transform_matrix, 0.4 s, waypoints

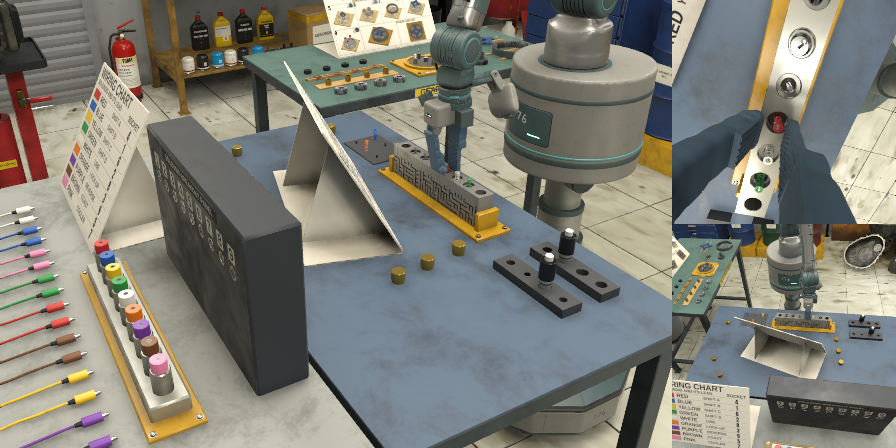R 507 153 94, -4 0 -100, -100 0 4, 22. Base. Camera 1344 1219 726, -40 -77 -50, -88 48 -2
matrix: -0.002 -0.999 -0.037 0.507 -1.000 0.002 0.000 0.153 0.000 0.037 -0.999 0.094; gripper: 0.022
base: 0.000 0.000 0.000

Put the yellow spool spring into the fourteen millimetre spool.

matrix: -0.002 -0.999 -0.037 0.503 -1.000 0.002 0.002 0.132 -0.002 0.037 -0.999 0.111
